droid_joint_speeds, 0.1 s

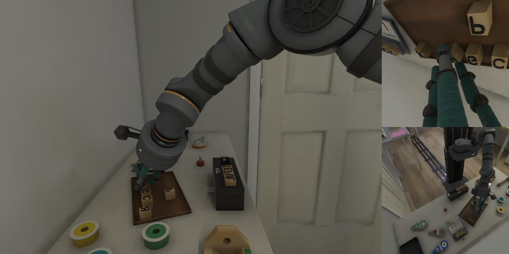R joints -50 74 50 77 -36 18 125, 725 -178 39, 52 -38 -77, -62 45 -64, 30. Torso joints 663. Base. Camera 459 311 320, 24 -94 -25, -97 -24 -4

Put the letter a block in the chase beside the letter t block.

[0.07, -0.08, -0.15, 0.08, 0.08, 0.07, -0.11, 0.80, 0.000, 0.000, 0.000, 0.00]
